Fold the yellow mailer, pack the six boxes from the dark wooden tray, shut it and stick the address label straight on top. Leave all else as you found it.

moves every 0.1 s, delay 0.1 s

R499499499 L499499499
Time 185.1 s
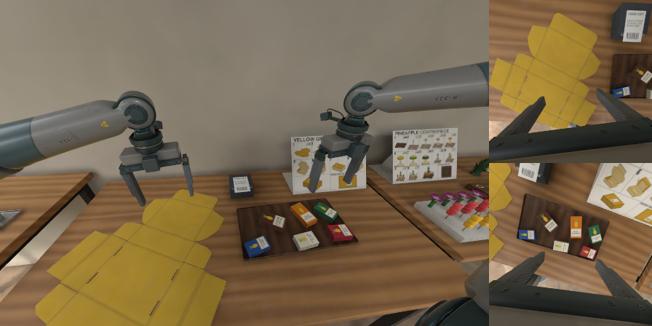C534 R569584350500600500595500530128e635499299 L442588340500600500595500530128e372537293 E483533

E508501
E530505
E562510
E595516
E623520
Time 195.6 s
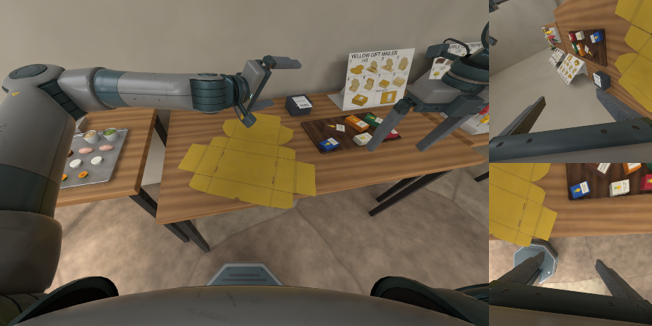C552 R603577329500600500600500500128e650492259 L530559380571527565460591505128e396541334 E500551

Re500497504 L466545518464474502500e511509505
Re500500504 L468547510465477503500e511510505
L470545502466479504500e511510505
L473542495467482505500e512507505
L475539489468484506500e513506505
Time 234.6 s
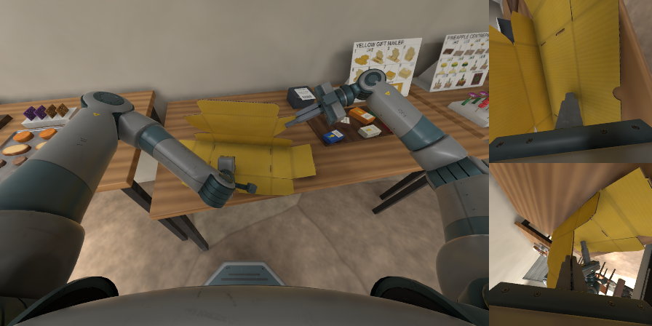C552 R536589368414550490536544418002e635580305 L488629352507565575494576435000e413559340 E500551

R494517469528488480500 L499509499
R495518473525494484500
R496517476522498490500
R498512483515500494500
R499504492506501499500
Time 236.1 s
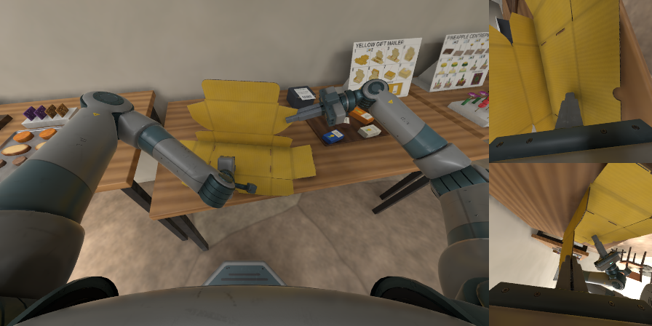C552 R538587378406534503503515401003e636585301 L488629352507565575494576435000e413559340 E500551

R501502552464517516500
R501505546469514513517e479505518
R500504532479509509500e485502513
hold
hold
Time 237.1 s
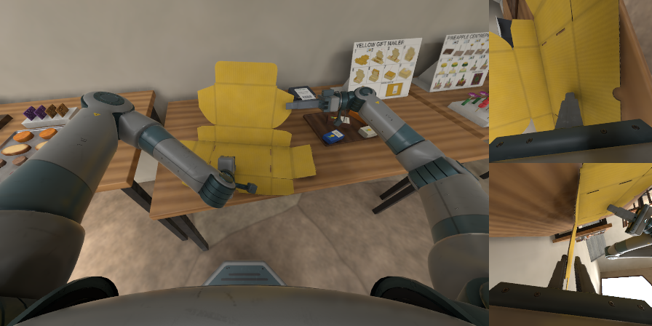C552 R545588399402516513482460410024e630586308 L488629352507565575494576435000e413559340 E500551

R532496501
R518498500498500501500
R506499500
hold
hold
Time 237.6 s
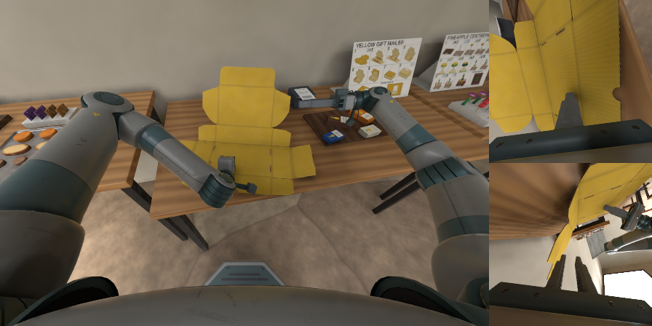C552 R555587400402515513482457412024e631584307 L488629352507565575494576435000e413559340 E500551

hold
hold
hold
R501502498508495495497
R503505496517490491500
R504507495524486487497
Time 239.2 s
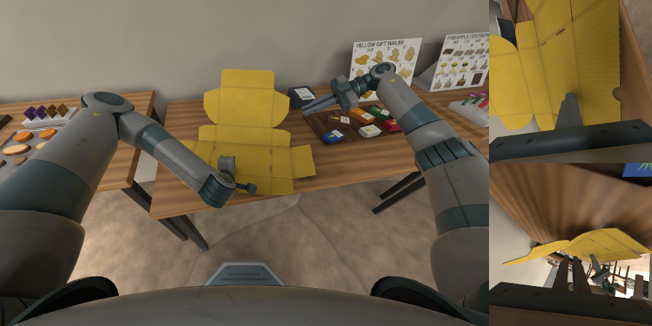C552 R560594395414551496522528407010e628574315 L488629352507565575494576435000e413559340 E500551

R504511496527482486495
R503513496526481486500
R503515497526481486500
R502518499525480487500
R501521500524478487500
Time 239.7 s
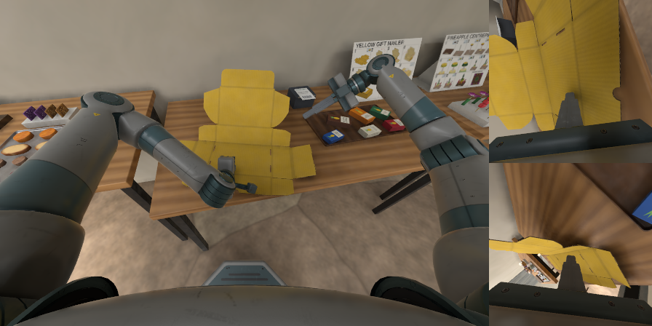C552 R562600394428570499553554434000e630573314 L488629352507565575494576435000e413559340 E500551

R498527503521476488500
R495533506519474488500
R491539508517472489500
R485543510515472489500
R472545509511478492500
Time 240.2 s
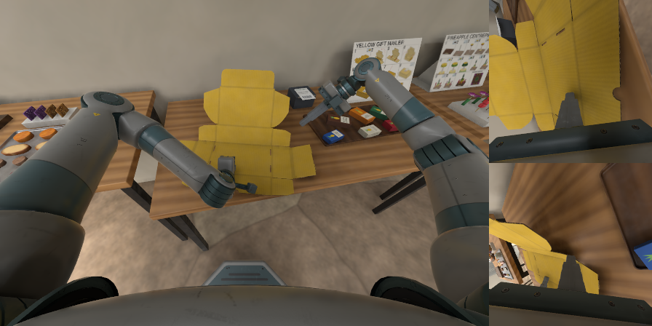C552 R561610395439579498576557469000e626574317 L488629352507565575494576435000e413559340 E500551

R461542507507485494500
R462526495504493497500
R471506483503497498500
R484493477504500499500
R491489474504502499500
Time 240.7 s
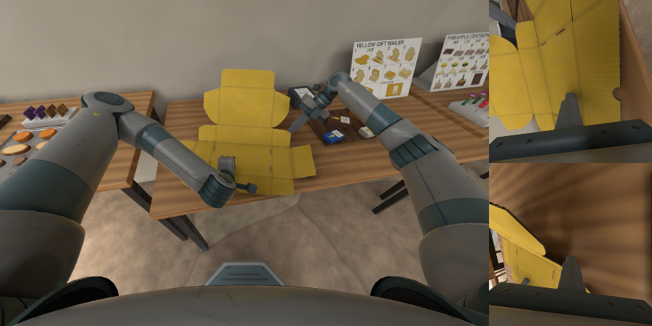C552 R550623396446584495584553491000e618578321 L488629352507565575495576435000e413559339 E500551

R491488468506504500500
R487488460507505499500e532501473
R482489459509506498500
R478490462509506495500
R474491472509505489500
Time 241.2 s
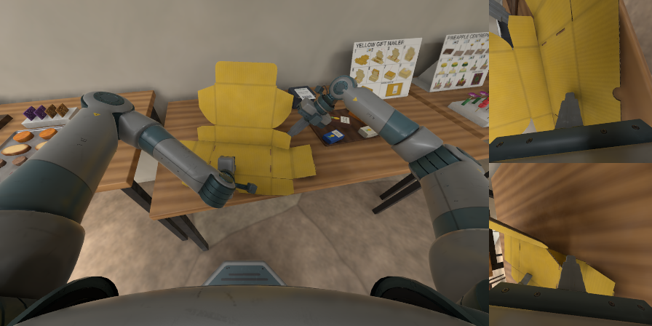C552 R544619382449586507585552492000e630579311 L488629352507565575494576435000e413559340 E500551

R471491481509505483500
R468491491509504479500
R467492500508504478500
R468494508506502478500
R469498514503501478500
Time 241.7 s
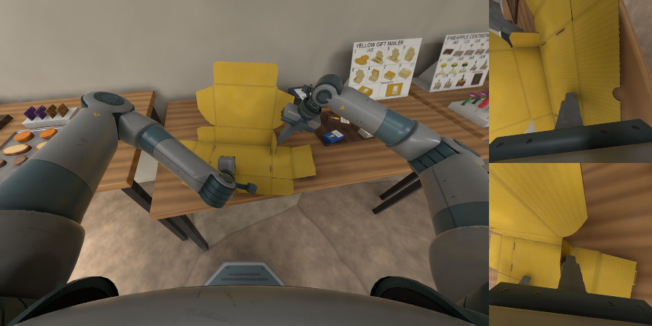C552 R534616376469593520594534491000e624575318 L488629352507565575494576435000e413559340 E500551

R472503516500500480500
R475508517499500483500
R479512517499500489500
R481514518
R485513516
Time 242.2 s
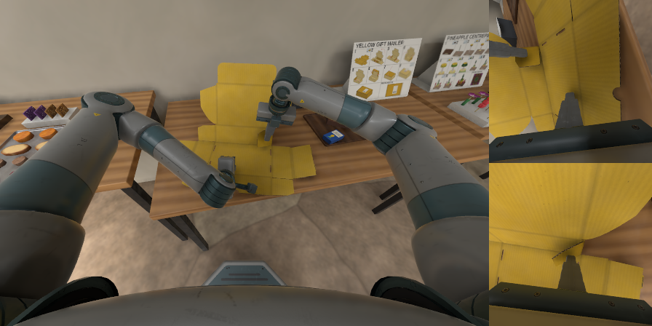C552 R524618382493597521599509491000e603570332 L489629352507565575495576435000e413559340 E500551

R489510513
R494507508
R498502502
R505492493
R512482484500500501500
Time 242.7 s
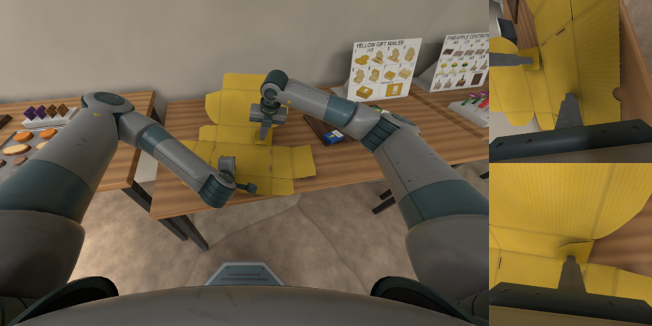C552 R520622386495598521599507491000e597571334 L489629352507565575495576435000e413559340 E500551

R518476477501500507500
R518475471501500512500
R505477463499500512500
R488482458496499508500
R471502465490498505500
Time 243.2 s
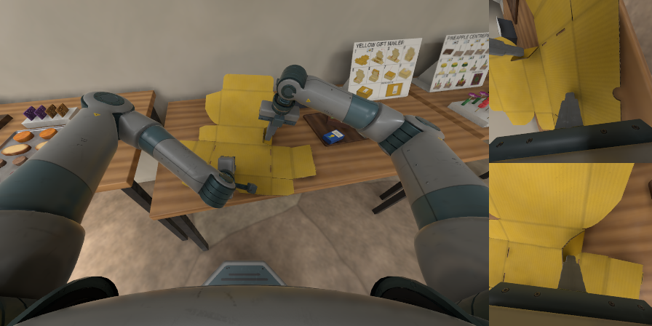C552 R524613376485596522598518491000e609570329 L488629352507565575494576435000e413559340 E500551

R463526477485497503500
R464545488484497503500
R470552494486497503500 L499507499
R481546496 L499497499
R491536498496499501500 L499486499
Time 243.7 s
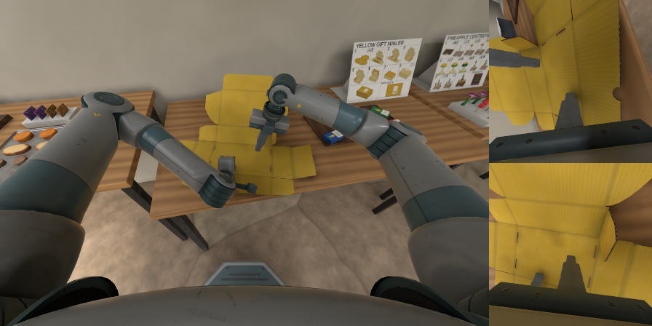C552 R513623368480598506597520491000e602576331 L489629352507565575495576435000e413559340 E500551

R497522499 L499478499
L499473498498500501524
L495479493490500501500e486471498
L491488489482500502528
L487493485475500502500
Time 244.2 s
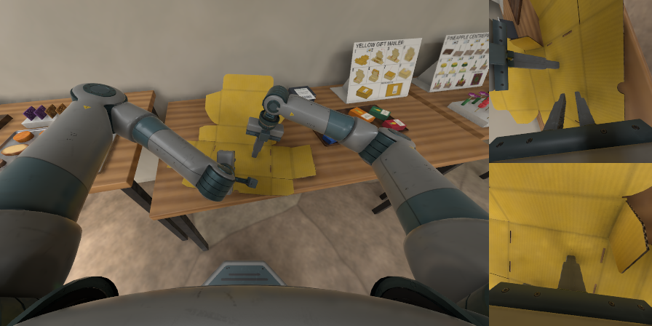C552 R511630368479598502597521491000e600580331 L488622351506569572494573432024e412553340 E500551

L486495482472500502524
L486495481470500502500
L486495480470500502523
L486495480470500502500
L486496480470500502524
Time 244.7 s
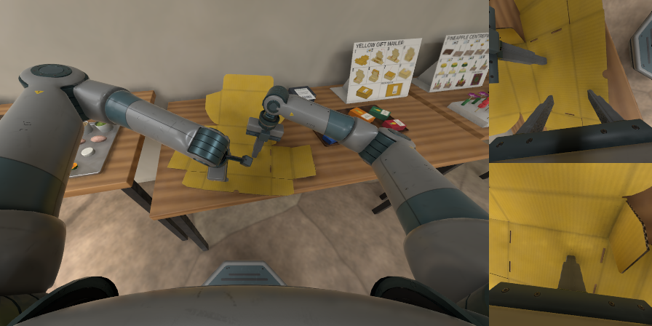C552 R511630368479598502597521491000e600580331 L483620345503590543492543410094e400541336 E500551

L486496480470500502500
L487496481471500502500
L491496486479500502500
L495497492488500501500
hold
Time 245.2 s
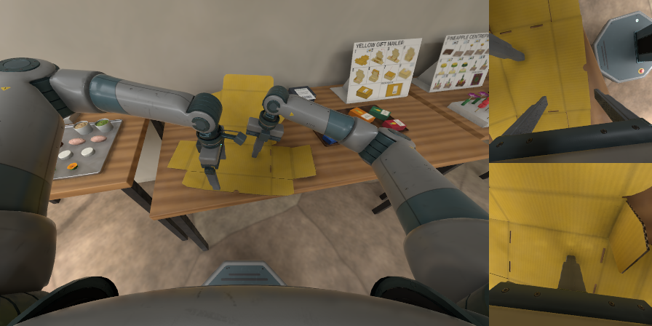C552 R511630368479598502597521491000e600580331 L477619338500600506491506401118e394538333 E500551

L499500498498500500500
L500500499
hold
L500503500
L500519500
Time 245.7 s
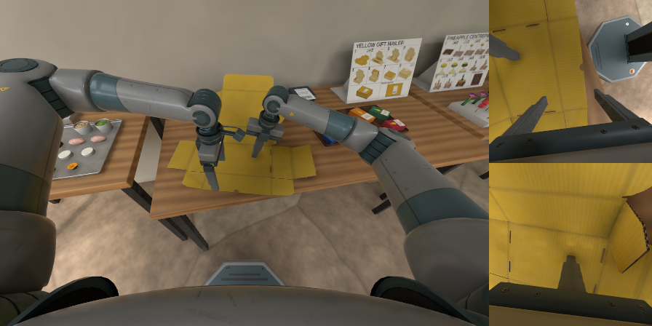C552 R511630368479598502597521491000e600580331 L477618337500600501491501400118e393538333 E500551

L500537501
L500543500e504525503
Re498509498 L499537499e502522502
L499523499
L500512499500500500496
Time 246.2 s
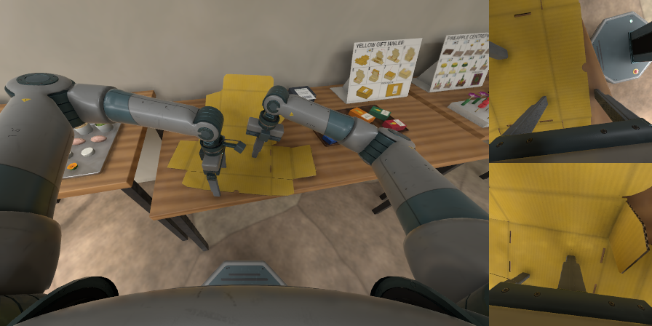C552 R511630368479598502597521491000e600580331 L477630337500600501491501400117e394545333 E500551

L500510501
L500510503
hold
hold
hold
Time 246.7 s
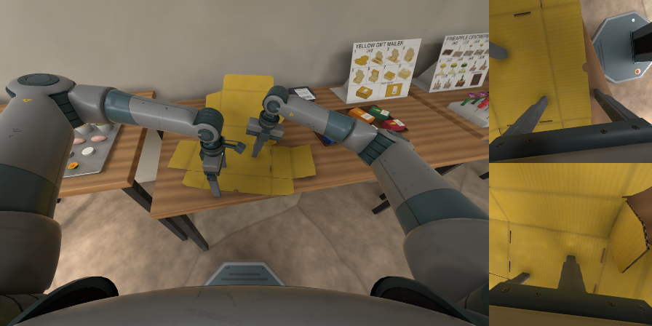C552 R511630369479598503597521491000e599581331 L477630338500600502491502400118e394546334 E500551

hold
L500510501499500500496
L500509501497500500500
L499506501492500501496
L499503501486500501500
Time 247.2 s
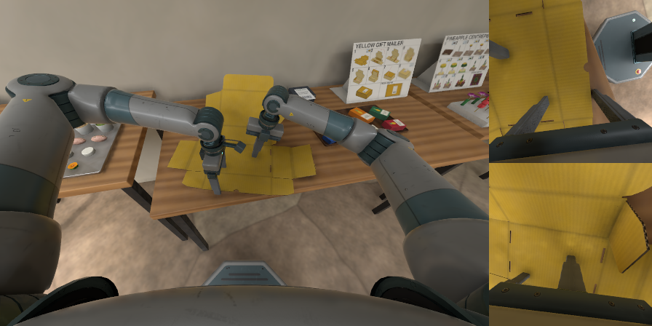C552 R511630369479598503597521491000e599581331 L477630339500600502491502400107e394546334 E500551

L499500500481500502496
L500498500478500502500
L500497500477500502496
L500497501476500502500
L500497500476500502496
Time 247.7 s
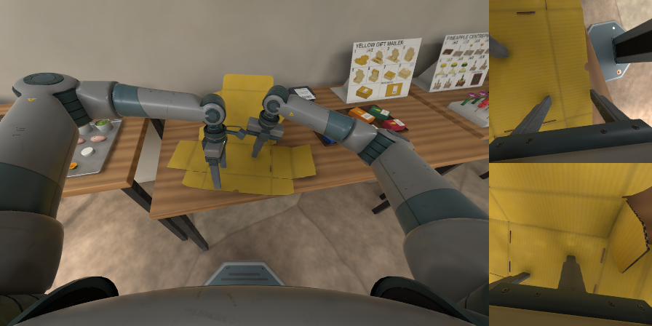C552 R511630369479598502597521491000e599581331 L477627340498598481491481402098e397546335 E500551

L500497502476500502500
L500497502477500502496
L500497503477500502500e525513509
L500497503477500502496
L500495502480500502507
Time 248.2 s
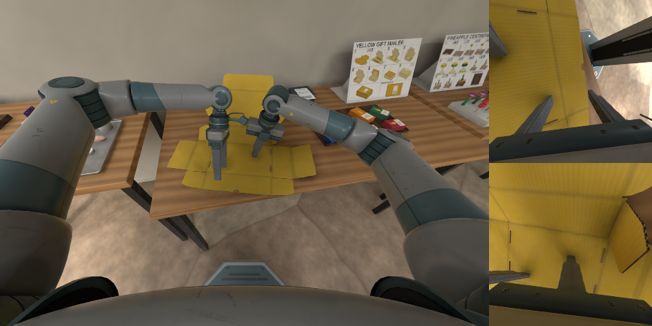C552 R511630369479598502597521491000e599580331 L477624342496589454491454412085e404549337 E500551

L499484495495499501500
L498474491513499499506
L498470485527500498500
L498472481534500497500
L498486479537500496500e468464484
